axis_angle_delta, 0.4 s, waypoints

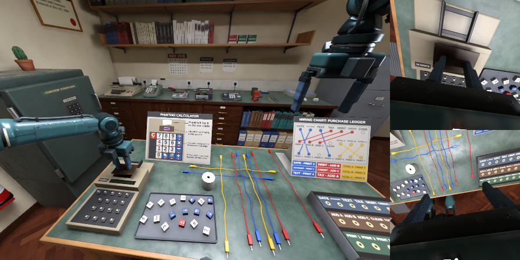R 462 -295 1197, 0 0 -100, 0 -100 0, 110. L 496 337 904, 0 -1 -100, -3 -100 1, 39. Base. Camera 119 7 1317, 86 6 -51, 7 -100 0

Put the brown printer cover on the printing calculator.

right position: 0.0 0.0 0.0
left position: -0.1 1.1 -0.3; rotation: 0.89 0.06 -0.45 0.4; gripper: 2.4
base: 0.0 0.0 0.0
